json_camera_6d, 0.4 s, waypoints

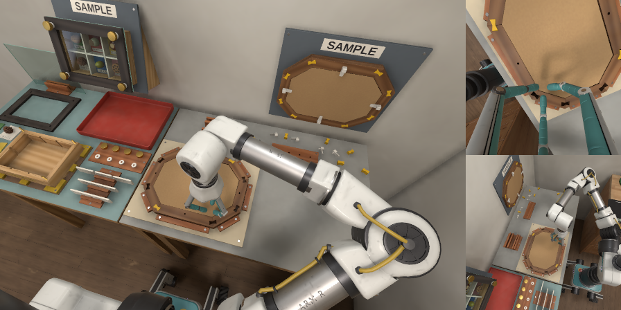R -68 162 694, -2 54 84, 95 -25 18, 21, tips 0 -17 199, 14 8 199, -15 8 199. Base. Camera 1583, 1 -55 -84
{"arm": {"position": [-0.068, 0.162, 0.694], "rotation": [-0.313, -0.800, 0.512, 0.950, -0.255, 0.183], "gripper": 0.021, "thumb": [0.000, -0.017, 0.199], "index": [0.014, 0.008, 0.199], "middle": [-0.015, 0.008, 0.199]}, "base": [0.000, 0.000, 0.000]}

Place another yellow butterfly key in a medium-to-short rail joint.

{"arm": {"position": [0.101, 0.172, 0.690], "rotation": [-0.222, -0.817, 0.532, 0.975, -0.181, 0.128], "gripper": 0.021, "thumb": [0.000, -0.017, 0.199], "index": [0.014, 0.008, 0.199], "middle": [-0.015, 0.008, 0.199]}, "base": [0.000, 0.000, 0.000]}
